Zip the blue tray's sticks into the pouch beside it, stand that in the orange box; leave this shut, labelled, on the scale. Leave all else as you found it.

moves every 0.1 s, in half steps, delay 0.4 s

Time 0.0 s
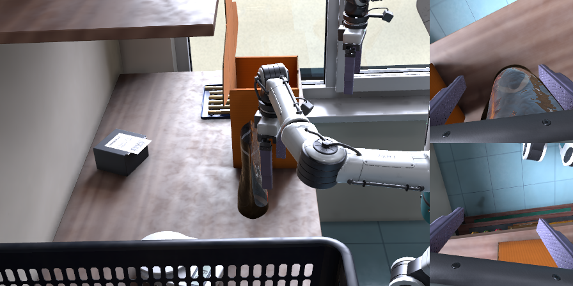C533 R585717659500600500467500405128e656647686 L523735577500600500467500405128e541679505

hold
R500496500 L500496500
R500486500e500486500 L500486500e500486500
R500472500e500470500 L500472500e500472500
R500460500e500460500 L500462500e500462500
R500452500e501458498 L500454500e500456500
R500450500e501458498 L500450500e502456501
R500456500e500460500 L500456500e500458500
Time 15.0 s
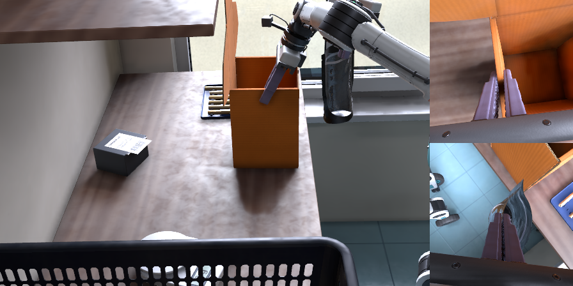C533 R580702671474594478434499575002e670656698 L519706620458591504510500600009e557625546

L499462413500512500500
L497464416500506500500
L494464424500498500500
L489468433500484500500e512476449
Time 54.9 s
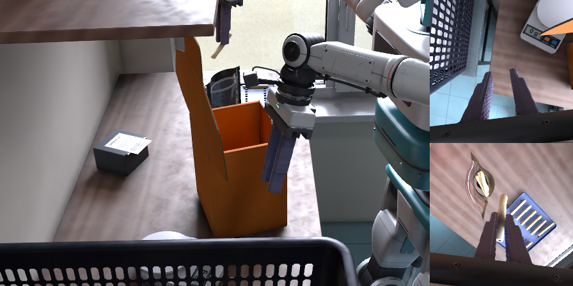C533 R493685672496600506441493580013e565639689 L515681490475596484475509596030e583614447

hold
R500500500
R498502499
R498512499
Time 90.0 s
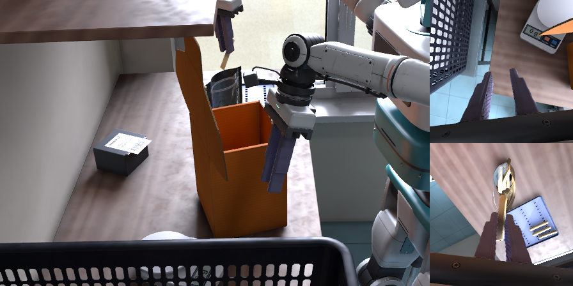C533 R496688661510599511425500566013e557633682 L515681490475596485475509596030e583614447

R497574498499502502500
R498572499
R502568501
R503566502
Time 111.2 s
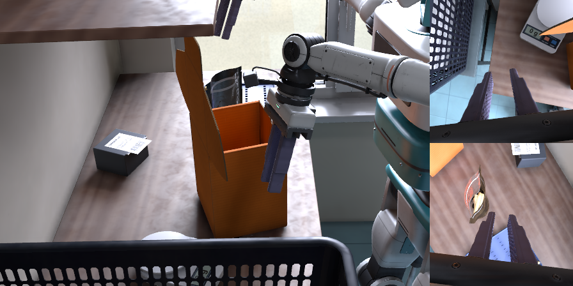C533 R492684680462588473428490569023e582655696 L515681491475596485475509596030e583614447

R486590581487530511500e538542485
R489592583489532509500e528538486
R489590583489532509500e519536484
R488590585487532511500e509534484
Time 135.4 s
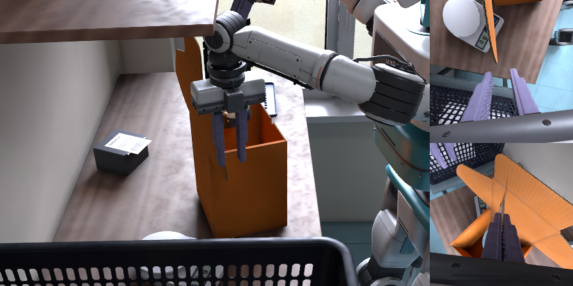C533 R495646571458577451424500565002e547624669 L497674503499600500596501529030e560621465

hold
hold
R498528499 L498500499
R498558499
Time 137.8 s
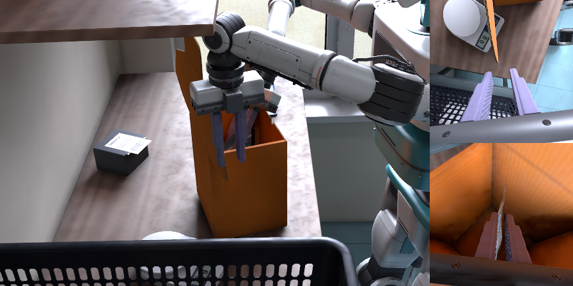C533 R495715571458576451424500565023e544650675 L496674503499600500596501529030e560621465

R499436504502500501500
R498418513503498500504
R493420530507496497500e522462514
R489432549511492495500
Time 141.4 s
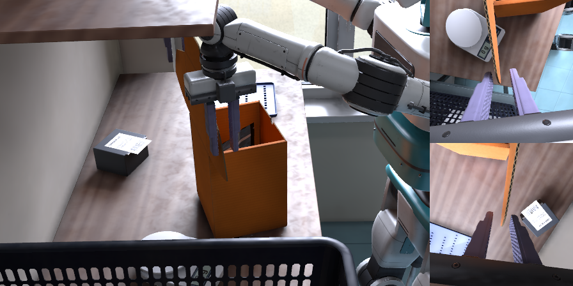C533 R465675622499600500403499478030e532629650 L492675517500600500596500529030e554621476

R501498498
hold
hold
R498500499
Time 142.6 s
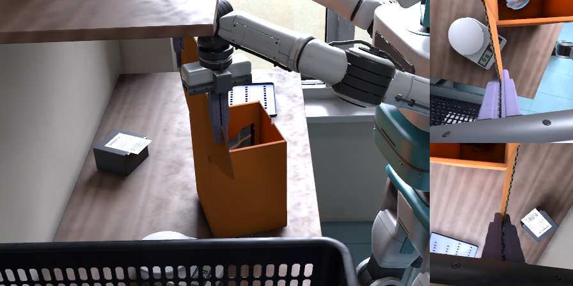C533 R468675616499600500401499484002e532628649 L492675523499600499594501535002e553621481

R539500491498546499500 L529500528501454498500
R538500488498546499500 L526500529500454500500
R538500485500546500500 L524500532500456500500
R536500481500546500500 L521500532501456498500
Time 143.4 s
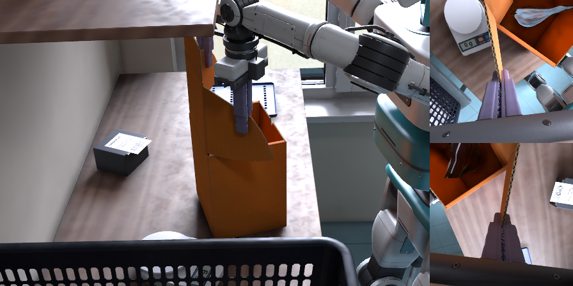C533 R484675613498600500412499548002e539626661 L504675533499600500553501585002e557614479

R525500469498544499500 L506500539500456500500
R522500466500544500500e503482490 L503500540502456501500
R521502468499542502500 L502502538500458503500
R520506473495538506500 L504508532500464507500
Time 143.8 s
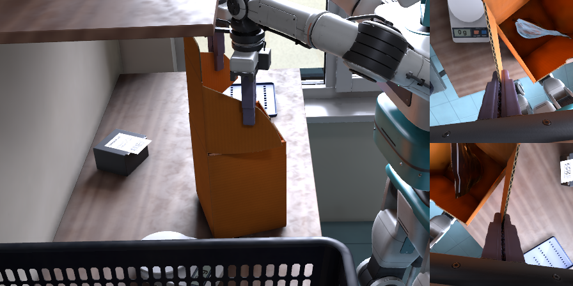C533 R490675607499600500435499576002e540625662 L507675541499600500520501598002e558611484

R521512478495532514500 L506514529499470514500e517476517
R521520485493524520500 L511520523496478522500
R520528492491518526500 L516526519494484528500
R521536498489510532500 L517536515493490534500
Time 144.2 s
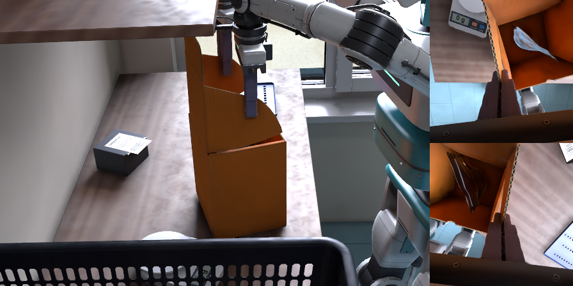C533 R495676600497600499463500593002e541622660 L508676550497600499487500599002e558609492

R522542504489506536500 L519540509492494539500
R519542504490502535500 L518540506490498537500
R515538503492500531500 L515538503492498531500
R509528501495500521500 L509528501495498521500
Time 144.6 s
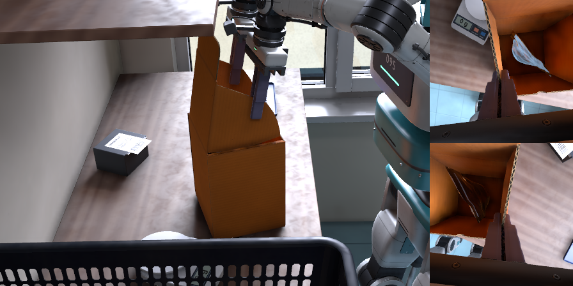C533 R500681597478597494479501598002e545623667 L511681555479598495472499596002e563603495

R504516501497500510500 L506516499497500510526
R502508501498500503500e508500503 L503508500499500504500
hold
R500500500 L500500500
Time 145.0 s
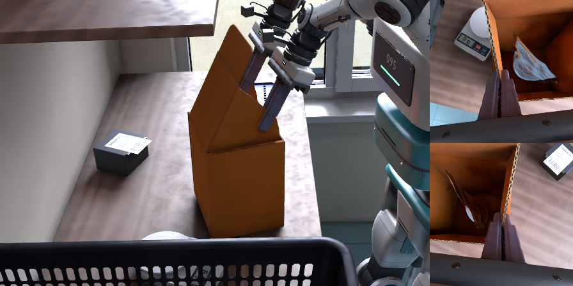C533 R504689598453587488479502598002e553631678 L514689556453588488471497596002e571594502

hold
hold
hold
hold
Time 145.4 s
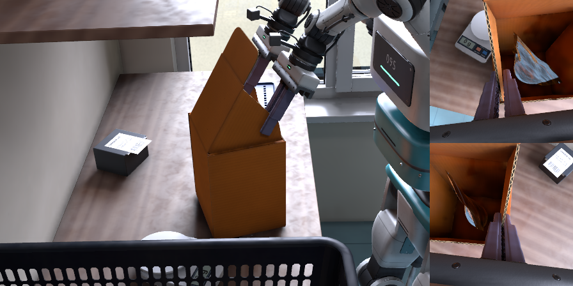C533 R504691598450586487479503598002e555632680 L515691556451586487471497596019e573593505

L509490504501500496500
L520476507503500492500
L536456509505502486500
L545438506509506481519
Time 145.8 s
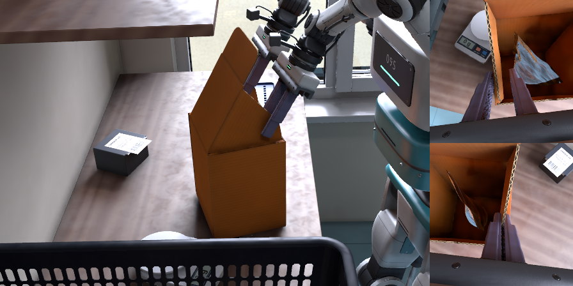C533 R504691598450586487479503598002e555631680 L515691556450586488471497596028e573593505

L530432490512516487500
L507434470516530499500
L487436453519540509500
L473436446521546515500
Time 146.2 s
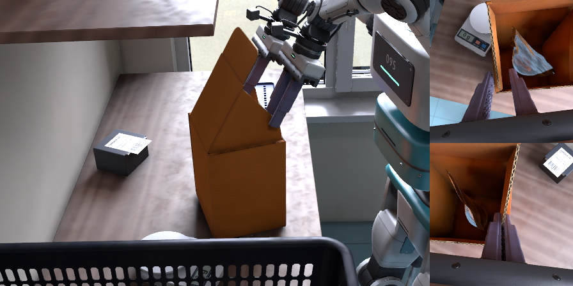C533 R504691598450586487479503598002e555631680 L521684557457590491472497596028e574592501

L460438449520548520500
L454436461516548522500
L443436476511546525500e509556430
L436438493510544527500e493548458
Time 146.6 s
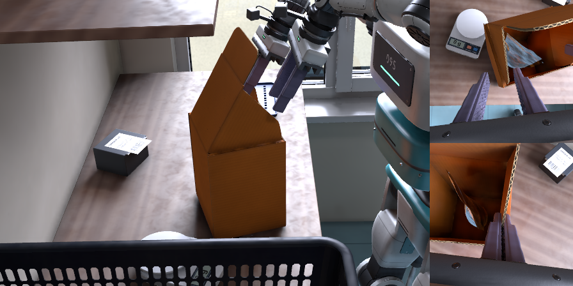C533 R504691598450586487479503598002e555632680 L520667548456588517502482598047e580597469

L430442511507544527500e474542481
L430448525506544529500
L439460543508546530500
L454474553510546527500
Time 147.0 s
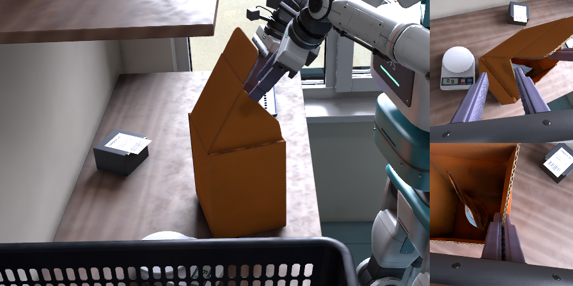C533 R504691598450586487479503598002e555632680 L510654543452578540536475590047e583607453

L471488568512548524500
L485500578514550522500
L496506581514550522500
L500508574513546519500
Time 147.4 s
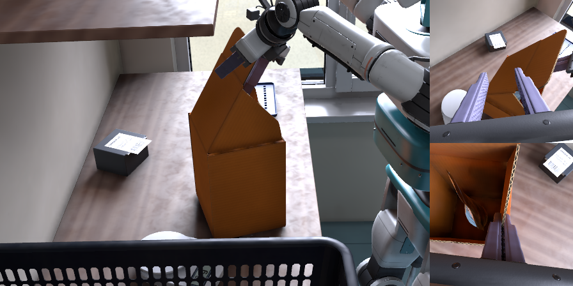C533 R504691598450586487479503598002e555631680 L496644550455564562569481570047e574617451

L500508554511532513500
L500504534507520507500
L501500516504510505500
hold
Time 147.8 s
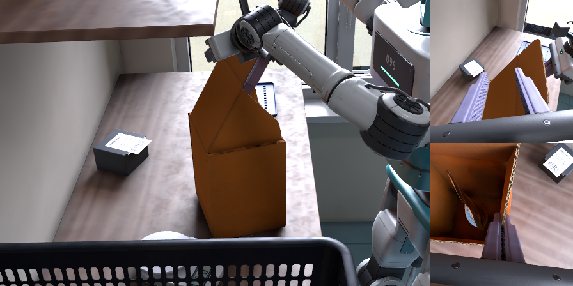C533 R504691598450586487479502598002e555631680 L493644566473551581592489538047e561630457

hold
L501502498500500500500
L504506501498502499500
L512510504
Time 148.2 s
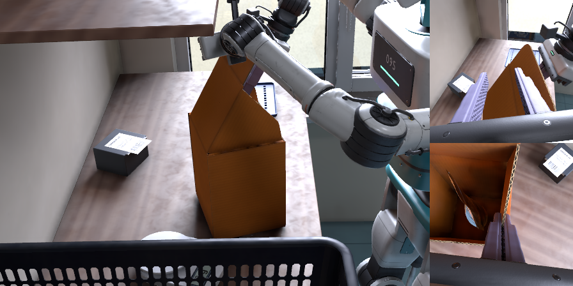C533 R504691598450586487479503598002e555631680 L493645573482546587597492525047e554638463

L521512505
L525514506
L525516506
L524520508
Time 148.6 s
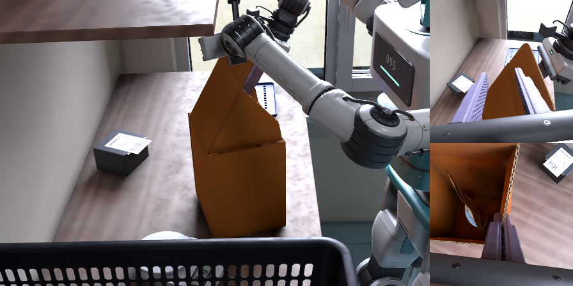C533 R504691598450586487479503598002e555631680 L494646573482547587597492524047e554638462

R499500502500502500500 L521524505
L519528504
L515532503e504506491
L512534501e503508492
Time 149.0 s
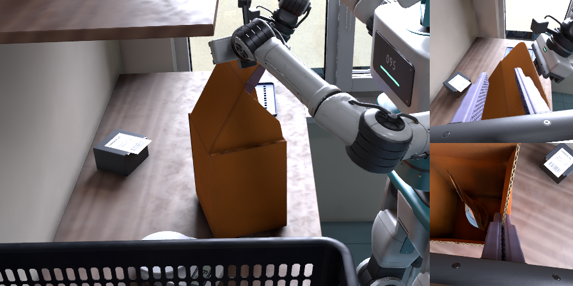C533 R504691598450586486479503598002e555632680 L499648574482546587597492524047e556639460

L507532500498502503500e502510494
L503530500495502511500e504504495
L500528500493502517500e505500494
R500498500 L497526500493500520500e506500492
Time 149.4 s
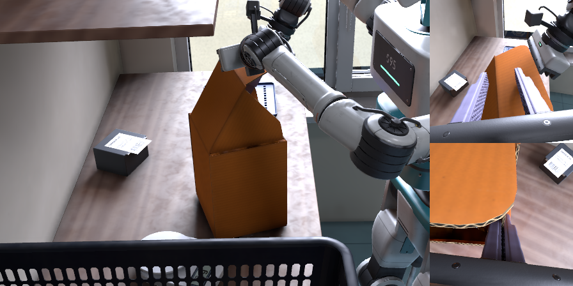C533 R504691598450585486479503598002e555632680 L503653575482546587597492524047e557640457

L494524498493500520500e505500494
L488526496496500509500e501504498
L484526495498500496500
L484524495501500486500
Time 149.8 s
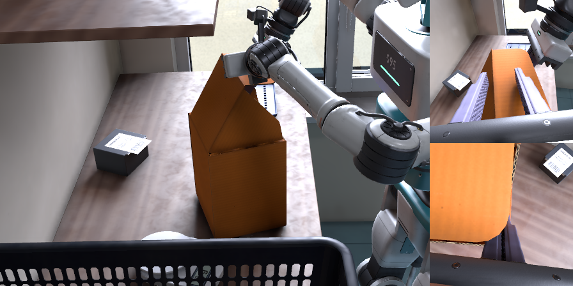C533 R504691598450586487479503598002e555632680 L503658575478546586597501524047e558641456

L484524495504500481500
L485520497503500482500
L490516497501500488500
L500506500498500503500
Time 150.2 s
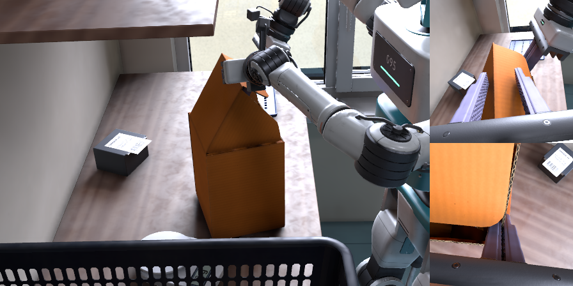C533 R504691598450586488480502598002e554632680 L501662575477546586597505524047e558642455

L506498502494500515500
L514486505493500520500
R500498500498500499526 L518476506493498520500
L515478503
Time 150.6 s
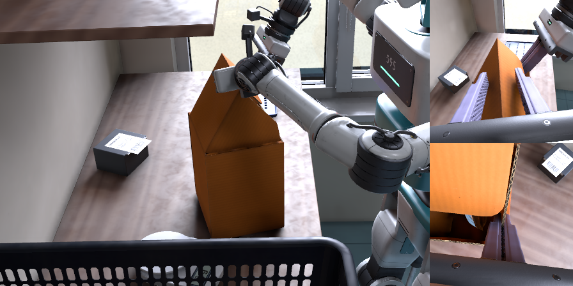C533 R504691598450586488480502598002e554631679 L499665574482546587597494523047e556646457

R502498501 L507488500500500500500
R510490503501500496500 L500496500501502496500
R522476504503500490500
R540454509503500482500
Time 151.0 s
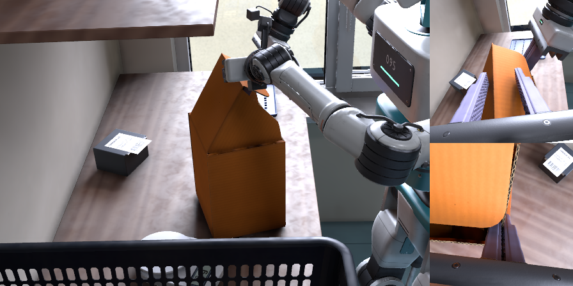C533 R504691598450586487480503598003e555632680 L503661575475547585597509524047e559642455

R552440520505500476500
R530454544502500480500
R494476562495500484472
R461492551479500478500 L499502502
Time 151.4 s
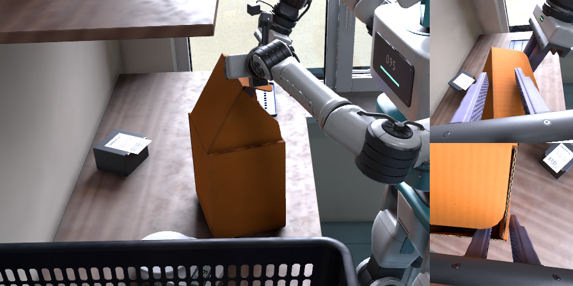C533 R508687599455589488480503598028e555630680 L503660575476547585597507523047e559641455

R437496526467500471500
R423500504464500469500e485512497
R418506490463498473500e469502482
R415512480466494478500
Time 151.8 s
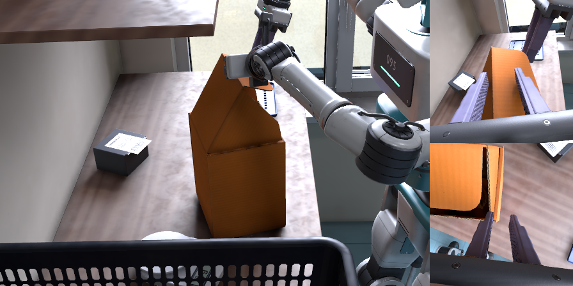C533 R511678609469594485480509598028e561632684 L503660575476547585597507523047e559641455

R413518474470492483500
R410524464473492490500
R410528457476490495500
R415534450480488498500
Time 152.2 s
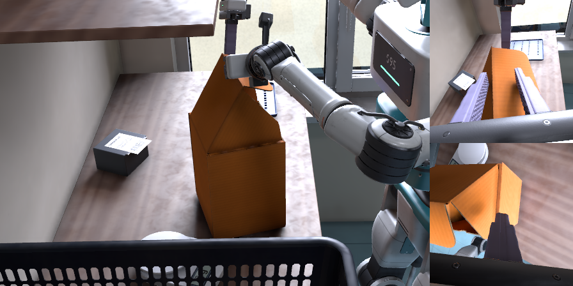C533 R494678609491590458484540590000e558636684 L503660575476547585597507523047e559641455

R423538446480488498500
R436542441481490496500
R454546437482492494500
R475550432483494493500
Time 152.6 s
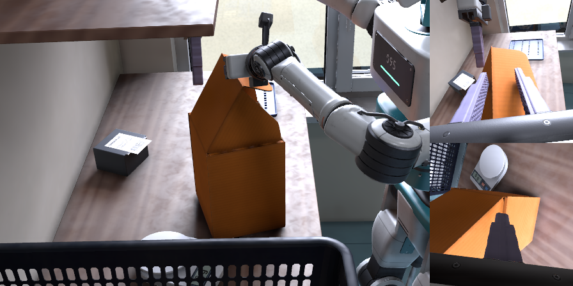C533 R475684602503580441482559579000e543639673 L503660575476547585597507524047e559641455

R490552429483496493500
R510556425483498490500
R521556426485500487500
R521542444488500489500
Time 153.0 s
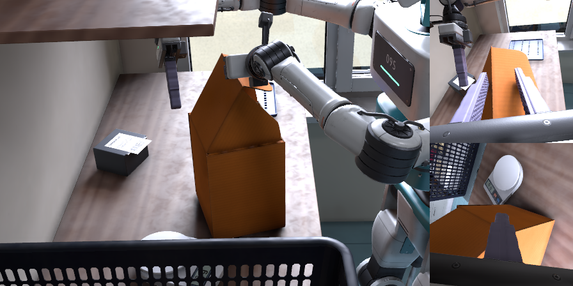C533 R462695587512569429479572566000e527649651 L503660575476547585597507523047e559641455

R517528463492500494500
R509514481495500496500
hold
R500500500
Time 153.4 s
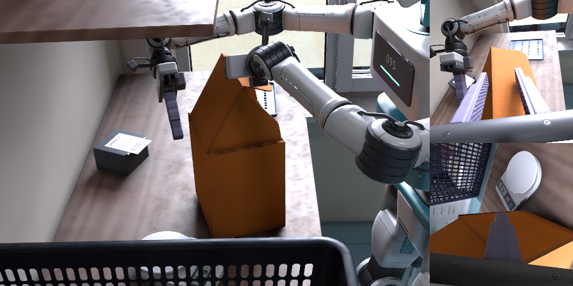C533 R465705573518560422485580558000e525657646 L503660575476547585597507523047e559641455

hold
hold
R505500504e503490510
R512500504
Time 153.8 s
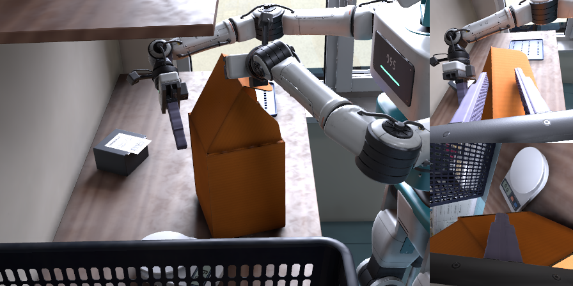C533 R466708569520557420487582555000e525661644 L503660575476547585597507523047e559641455

R519500504 L502506501499498504500
R525500506500498500500 L505510504497498510500
R521500505 L514520505494498518500
R515500503 L519530504492498524500
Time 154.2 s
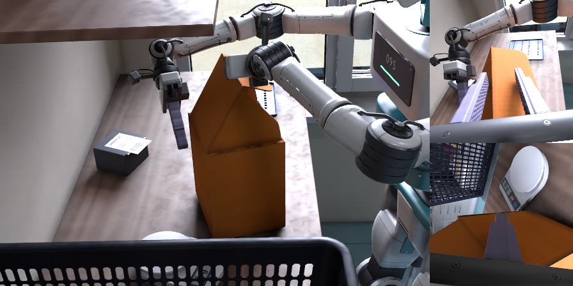C533 R467708570520557420486582555000e525660645 L503660575476547585597507523047e559641455

L522538504493500527500
L521544505493500527500
L519548504492500524500
L516548505492500521500
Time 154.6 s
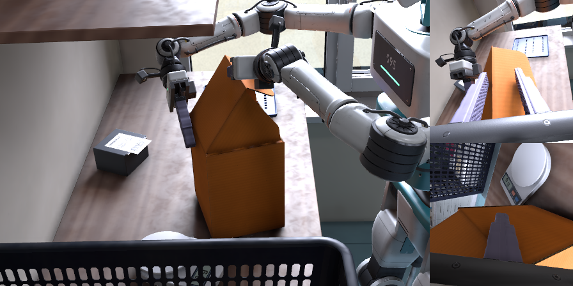C533 R472708571520557420486582555000e527659651 L505663576470546584595517525047e560639454

L510548503493500517500
L508548503495500514500e487550498
L503546500495498514500e488560496
L500544500497498515500e490566497
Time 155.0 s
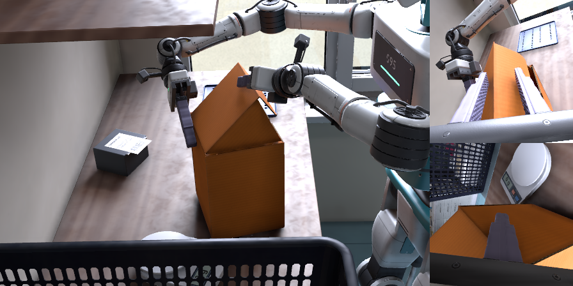C533 R472708571520557420486582555000e528659652 L510672577462543582590537523047e563634452

R503500500 L500540500494498518500e492562497
L500534500493498520500e495560496
L498522499495498516500
L497514498497498510500
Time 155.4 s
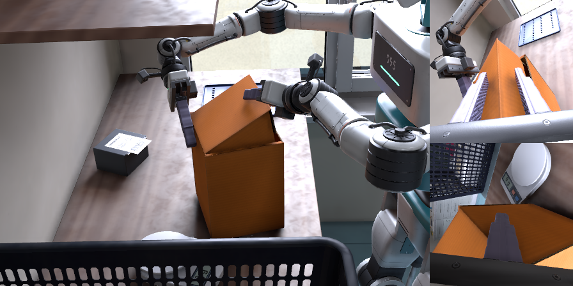C533 R472708571520557420486582555000e528659652 L513683578457540581584549521047e561646451

L494506498
hold
hold
L496498499501498491505
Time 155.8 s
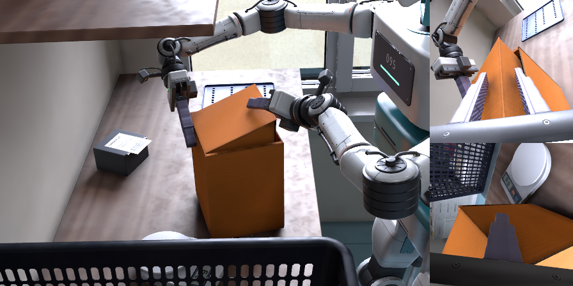C533 R472708571520557420486582555000e528659653 L514688578452537580578559520047e560655451

L498498499504498478517
L504498501507500463500
L509498504510500455520
L512498504511500454500e502430511
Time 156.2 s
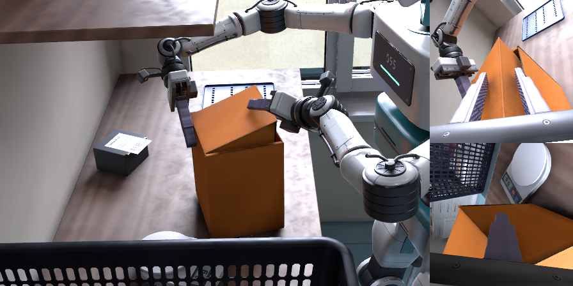C533 R472708571520557420486582555000e528659653 L514688578452537579579559520048e560657451

L512502504509500460500e503426517
L508510503507498473500e501458513
L508522503503498485500e495496506
L507530500502500494500
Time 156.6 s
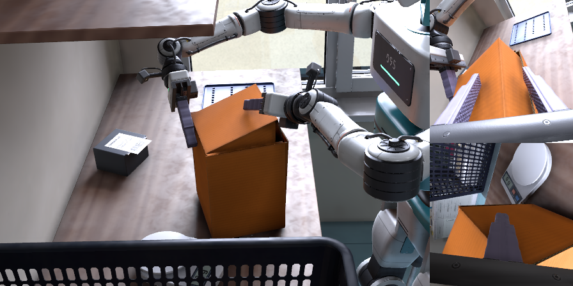C533 R473708571520557420486582555000e528659653 L516688579464545582592532522074e560647452

L504532501501500498503
L502528501
L502522501
L500518500
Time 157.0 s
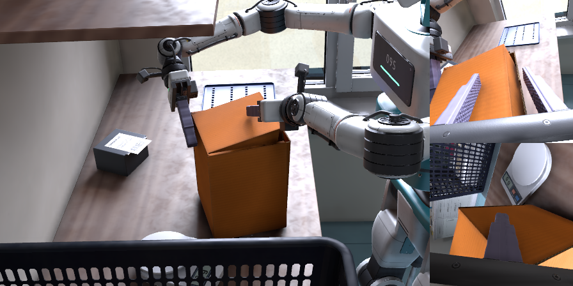C533 R473707571520557420486582555000e528659653 L518691579472546584596515524074e560638454

L500512500
hold
L498504499
L490502497495500511500
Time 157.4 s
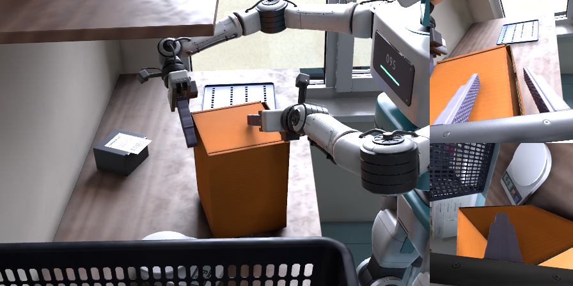C533 R473708571520557420486582555000e528659653 L519697579472546584596514524077e559646453

L478500494492500521500
L473498493495500516500
L475498494
L485498497
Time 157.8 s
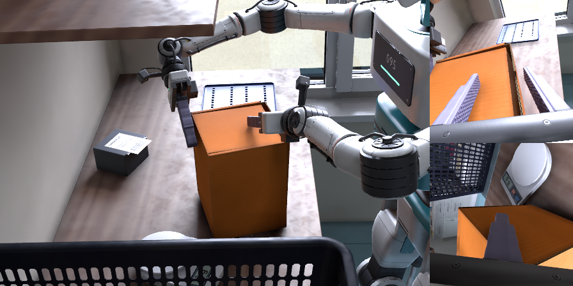C533 R473708571520557420486582555000e528659653 L518697579471546584596516524077e559647453

R496500502500500500524 L494494498500500500460
R475494514497504500500 L504472501500496497460e504478498
R453490528493510500500 L508450506499492494460e503470502
R446506537483520500500 L479448502495480486500e495460516
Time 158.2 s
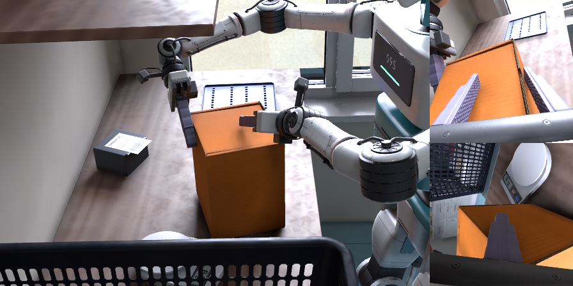C533 R472708571520557420486582555000e528659653 L513697578467545583594526523077e559649453

R449528542474532501500 L446458496492466477460e487456528
R452542549470540500500 L429468488496460472460e485462534
R455542551468542499500 L424478482503460472476
R457548555474542498500 L421490472514466478500
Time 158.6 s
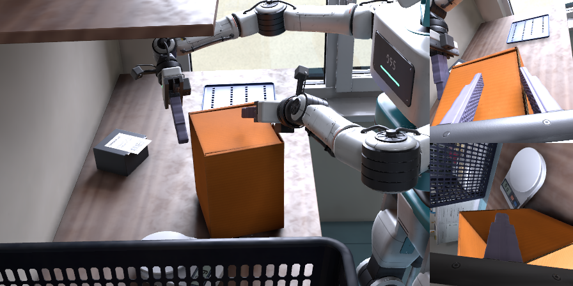C533 R465706575516553417489585552004e527660650 L513690578464547581593523528053e559644453

R462554559478544499500 L418498467521472485500
R467560565481544499500 L411500473510482493500e490512510
R473564572484544498500 L410498481497492498500e484498525
R475564576484544498500 L428496490492498501500e483500527
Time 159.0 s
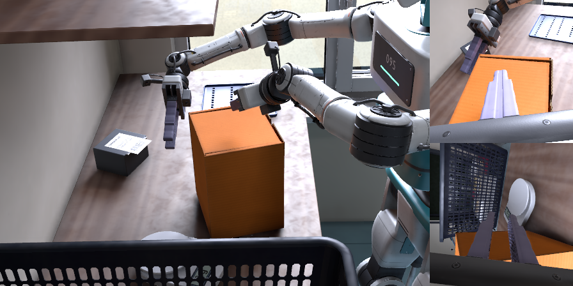C533 R455715586489534406502594534024e533671659 L497684575453557568584504554000e557637460

R475560578484544501500 L455498494493500503500e488502521
R472552579482546504500 L479498495496500502500
R470544579480544508500 L494498498
R477534565484536508500
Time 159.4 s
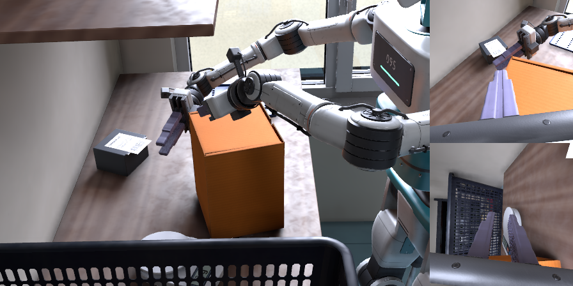C533 R448729601458521412512598518024e543682668 L478683570449556565578497563000e554640462

R484524545489526505500
R491510523493514503500
hold
R500500500
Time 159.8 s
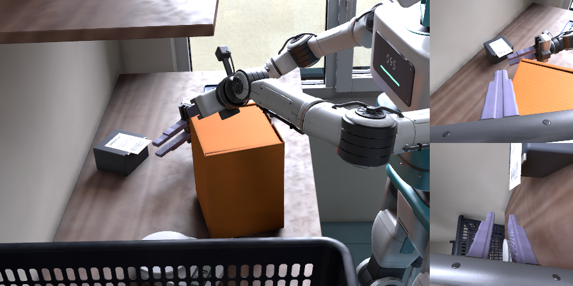C533 R443740618431508428511599500024e552694670 L474683570449557564578499563000e552640465

hold
R499500502
R493500503
R485500507
